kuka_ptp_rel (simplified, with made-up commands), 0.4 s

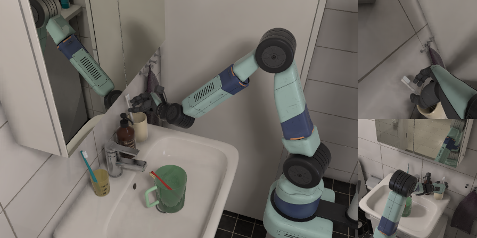R joints 15 25 17 112 51 -41 36, 650 -78 143, 90 17 -40, 18 -98 -2, 26, tips 15 26 124, 23 68 125, 6 67 126, -10 40 66, -21 39 60. Camera 110 919 1015, 26 -72 -64, -94 -34 0

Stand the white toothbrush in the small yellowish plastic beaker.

PTP_REL {A1 0.20, A2 0.58, A3 0.38, A4 -0.43, A5 -0.05, A6 -0.28, A7 -0.17}
GRIP(24.5)
SET_thumb({thumb_x -0.5, thumb_y 2.7, thumb_z -0.3})
SET_index({index_x 0.0, index_y -1.9, index_z 0.0})
SET_middle({middle_x 0.0, middle_y -2.5, middle_z 0.0})
